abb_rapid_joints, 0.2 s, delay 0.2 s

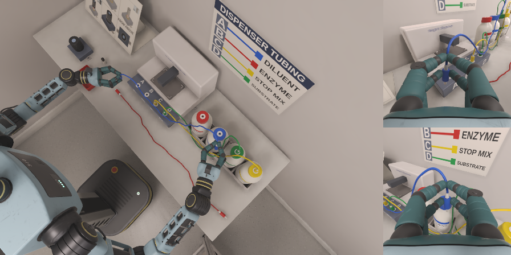R joints -3 39 14 108 82 -34 47, 582 -341 301, 91 39 -13, 40 -91 9, 0, tips 19 -8 132, 19 6 132, -19 12 130, -19 -13 130. L joints -3 30 -1 92 111 -41 0, 552 225 161, 73 -67 -12, -68 -72 -9, 0, tips 18 5 131, 19 -7 132, -19 -15 130, -19 10 131. Torso joints 770. Base. Camera 393 -377 1197, 19 17 -97, 67 -74 1
T_ROB_R: MoveAbsJ [-3.4,39.4,13.8,108.3,82.1,-34.0,46.7], vmax, fine, tool0;
T_ROB_R: g_MoveTo 0.0;
T_ROB_R: Set_thumb [18.9,-7.6,131.6];
T_ROB_R: Set_index [18.6,5.8,132.0];
T_ROB_R: Set_middle [-18.6,12.4,130.3];
T_ROB_R: Set_ring [-18.6,-12.6,130.2];
T_ROB_L: MoveAbsJ [-2.8,29.8,-1.3,92.2,111.3,-40.7,0.2], vmax, fine, tool0;
T_ROB_L: g_MoveTo 0.0;
T_ROB_L: Set_thumb [18.2,4.7,131.3];
T_ROB_L: Set_index [18.6,-6.9,131.8];
T_ROB_L: Set_middle [-18.6,-15.3,130.1];
T_ROB_L: Set_ring [-18.6,9.8,130.6];
Set_torso [770.0];
Set_base [0.0,0.0,0.0];

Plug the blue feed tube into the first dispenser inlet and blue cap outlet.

T_ROB_R: MoveAbsJ [7.7,26.4,5.1,96.2,86.4,-22.3,32.8], vmax, fine, tool0;
T_ROB_R: Set_thumb [18.8,20.2,114.4];
T_ROB_R: Set_index [18.6,-32.7,101.6];
T_ROB_R: Set_middle [-18.6,-23.9,106.5];
T_ROB_R: Set_ring [-18.6,23.2,106.4];
T_ROB_L: MoveAbsJ [4.7,12.1,0.1,76.6,117.1,-41.3,-16.5], vmax, fine, tool0;
T_ROB_L: Set_thumb [18.4,-22.1,113.5];
T_ROB_L: Set_index [18.6,31.2,102.5];
T_ROB_L: Set_middle [-18.6,21.4,107.3];
T_ROB_L: Set_ring [-18.6,-26.5,104.7];
Set_base [0.0,-0.1,0.0];
